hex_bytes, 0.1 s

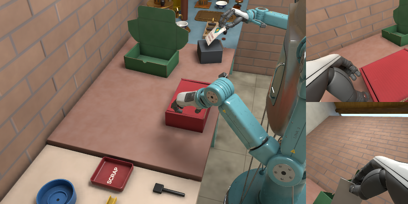R 305 663 1357, -78 49 -38, -53 -85 0, 0, tips 15 39 124, 20 50 125, 4 52 125. L 95 722 825, 12 91 40, 95 1 -30, 43, tips 15 -18 125, 21 -75 126, 4 -76 125. Base. Camera 849, -3 64 77, 100 5 0

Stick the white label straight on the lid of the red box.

8E182D8C27EB7D4802FFF8008008008008008008008008007FA7DC7F97EF7E38C7A678017E580080081D800800821800800800800
